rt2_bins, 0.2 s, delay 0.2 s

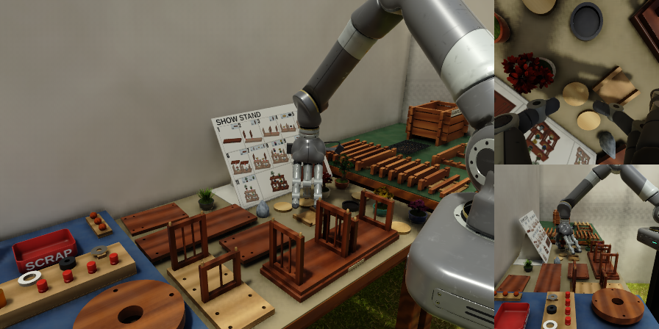R 568 -281 49, 0 0 -100, -49 87 0, 56, tips 0 -41 164, 30 125 157, 0 38 166, -30 124 157. Base. Camera 61 625 524, 60 -72 -35, -78 -63 -3

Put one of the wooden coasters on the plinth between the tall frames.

0 128 128 119 128 128 128 161 128 128 128 128 128 128 128 128 128 128 128 128 128 128 128
